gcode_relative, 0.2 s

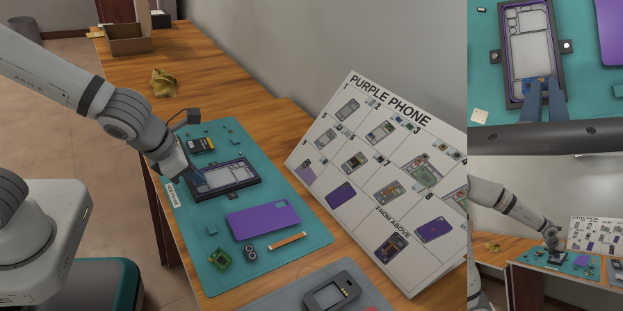R 511 12 52, 52 16 -84, 31 -95 1, 8. Base. Camera 529 -441 513, 9 75 -66, 100 -7 6

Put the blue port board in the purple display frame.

G91 G1 X-3.1 Y12.3 Z-5.1 A0.3 B-0.2 C2.2 S6.6
